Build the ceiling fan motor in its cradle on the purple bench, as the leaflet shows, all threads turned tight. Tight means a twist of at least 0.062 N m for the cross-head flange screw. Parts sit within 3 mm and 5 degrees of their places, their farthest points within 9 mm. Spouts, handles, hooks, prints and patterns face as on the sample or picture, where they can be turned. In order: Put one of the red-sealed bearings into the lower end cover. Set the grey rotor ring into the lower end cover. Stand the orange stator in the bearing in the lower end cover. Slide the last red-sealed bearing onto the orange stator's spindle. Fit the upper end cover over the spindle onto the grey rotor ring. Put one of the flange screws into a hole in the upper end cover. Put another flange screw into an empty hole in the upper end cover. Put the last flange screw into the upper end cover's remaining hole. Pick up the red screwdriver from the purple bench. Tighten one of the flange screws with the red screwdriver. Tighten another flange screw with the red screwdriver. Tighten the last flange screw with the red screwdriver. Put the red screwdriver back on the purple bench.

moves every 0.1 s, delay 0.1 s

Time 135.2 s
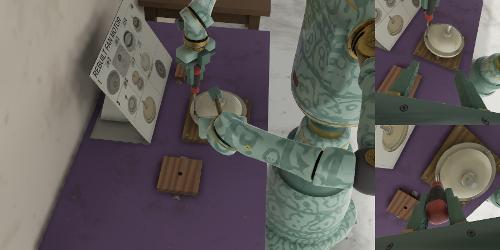C547 R505721500500600500576500565026e528673568 L518709447496564577600501505060e587667375

R500500499500441500500
R500501499500441501500e504516493
R500501498500441501500
R501501498500441501500
R501501499501441500500
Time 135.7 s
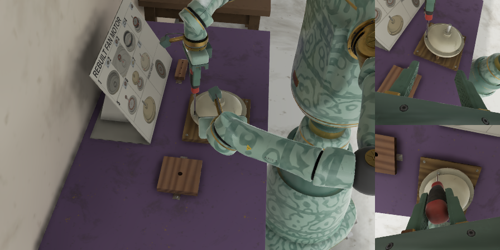C547 R505721499500600500464500593026e530681565 L518709447496564577600500505060e587668375

R501501499501441500500e506514491
R502501499500441500500e504510495
R502501500500441501500
R502501500500441501500
R502502500500440500500
